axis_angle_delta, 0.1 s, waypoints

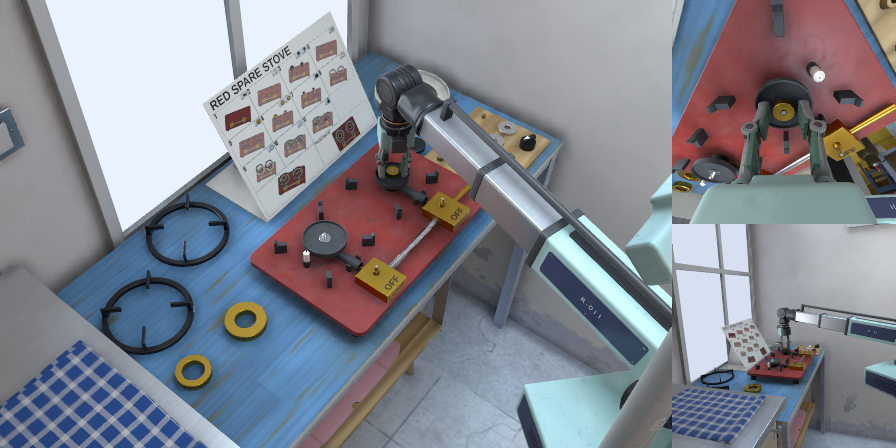R 697 341 96, 0 0 -100, -5 -100 0, 36. Base. Camera -433 630 1241, 65 -9 -75, -14 -99 0

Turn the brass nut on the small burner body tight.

position: 0.0 0.0 0.0; rotation: 0.00 0.00 1.00 23.8
base: 0.0 0.0 0.0
